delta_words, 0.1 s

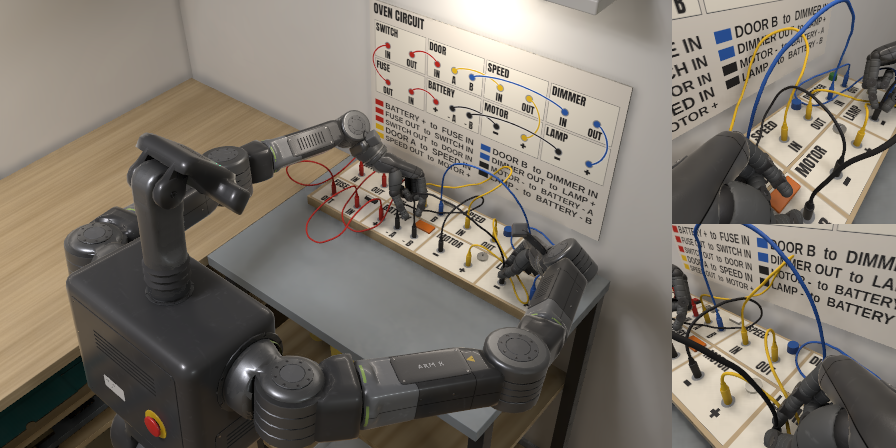R 286 1127 1151, -53 82 22, 38 -1 93, 0, tips 17 36 125, 17 54 125, 6 44 68, -10 41 61, -21 40 55. L 111 1114 1325, 11 81 -57, -96 -6 -27, 5, tips 15 -33 125, 16 -61 125, 6 -44 74, -10 -40 66, -22 -39 59. Base. Camera 1186, -3 65 76, 100 5 0

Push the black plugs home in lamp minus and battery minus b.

R right 3 up 2 near 2 tipaway 0 open 4t497497500i499507500m500500505r500500503l500498503 L right 1 down 1 close 1t500499499i500500500m500500500r500500500l500500499 B500500500
